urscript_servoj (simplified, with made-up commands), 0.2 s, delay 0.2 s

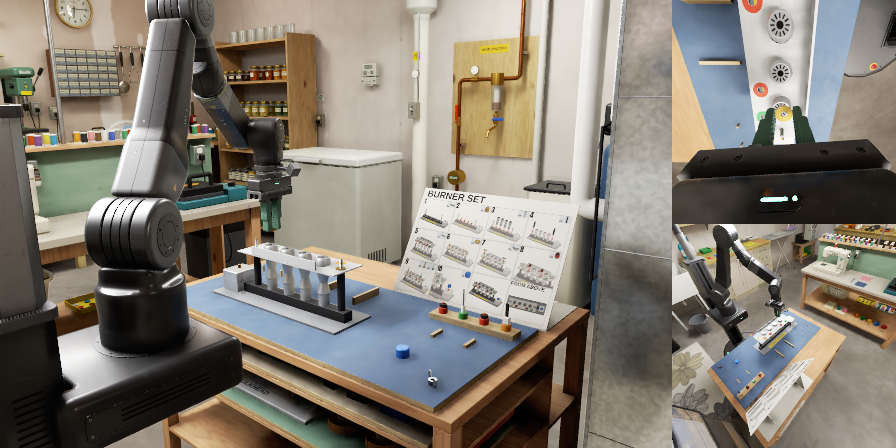R joints -31 37 88 0 55 115, 512 195 212, 0 -1 -100, -99 -11 0, 23. Torso joints 479. Base. Camera -365 -853 524, 71 67 -22, 68 -73 -2
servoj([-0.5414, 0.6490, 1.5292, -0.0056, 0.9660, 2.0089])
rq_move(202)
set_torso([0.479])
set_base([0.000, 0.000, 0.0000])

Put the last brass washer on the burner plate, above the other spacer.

servoj([-0.6484, 0.7327, 1.4357, -0.0001, 0.9736, 2.1125])
rq_move(216)
